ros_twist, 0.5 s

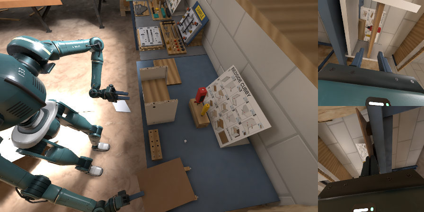R 628 -290 837, 91 42 0, 0 0 -100, 2. L 452 227 949, 100 0 1, -1 -3 100, 40. Base. Camera 710 -301 1712, -5 53 -85, 99 11 1

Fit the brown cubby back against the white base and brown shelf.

right_twist: {linear: {x: -0.034, y: -0.016, z: -0.003}, angular: {x: 0.00, y: 0.00, z: 0.00}}
right_gripper: {position: 0.000}
left_twist: {linear: {x: 0.000, y: 0.000, z: 0.000}, angular: {x: 0.00, y: 0.00, z: 0.00}}
left_gripper: {position: 0.040}
cmd_vel: {linear: {x: 0.000, y: 0.000}, angular: {z: 0.000}}
